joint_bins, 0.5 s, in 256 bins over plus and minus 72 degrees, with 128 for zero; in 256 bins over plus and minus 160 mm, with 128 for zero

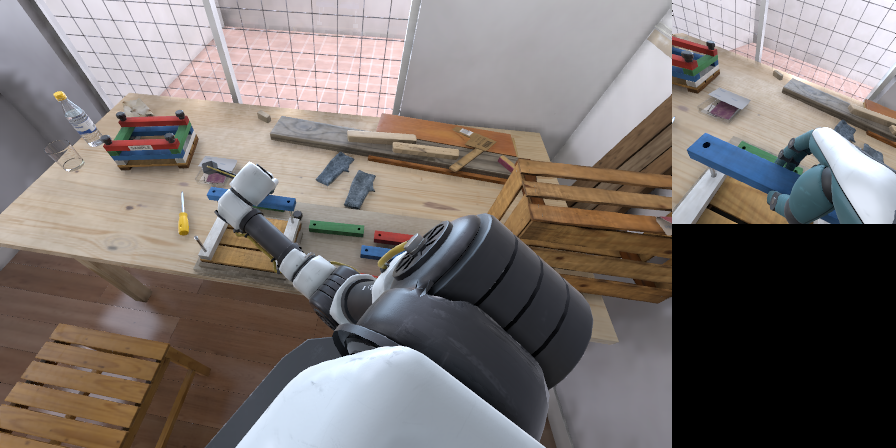R joints 20 6 80 -18 -66 69, 573 -336 161, 30 18 -94, 50 -87 -1, 26, tips 16 26 124, 25 66 125, 7 67 125, -10 42 56, -22 41 51. Torso joints 450. Base. Head -51 54. Camera 38 -60 793, 37 -45 -81, -77 -64 0

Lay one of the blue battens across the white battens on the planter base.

128 128 125 127 131 129 29 128 128 128 128 128 128 128 128 128 128 128 128 128 128 128 128 128 128 128 128 128
